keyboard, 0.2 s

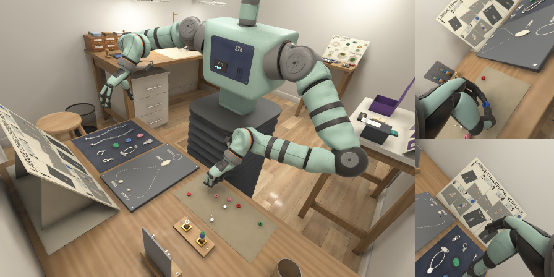R -282 363 702, 0 100 0, -69 0 -72, 81, tips 13 -10 103, 18 89 104, 3 90 105. L 81 568 523, 0 100 0, 79 0 61, 3, tips 15 -27 90, 16 -48 91, 6 -37 58. Base. Camera 582, 6 57 82, 99 -10 0

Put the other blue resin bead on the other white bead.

L> a13 r25 s26 q1 x3 thumb -1 -1 0 middle 0 0 -2
